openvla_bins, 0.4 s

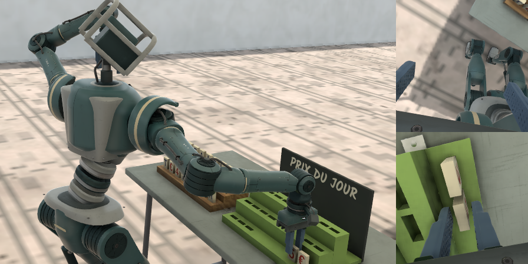R 277 336 1552, -5 95 31, -86 12 -50, 25. L -345 -248 2074, -4 95 31, 75 24 -62, 110. Base. Camera 846, 4 -95 -31

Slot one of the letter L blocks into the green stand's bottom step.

123 79 136 128 128 128 57 128 128 128 128 128 128 255 128 128 128
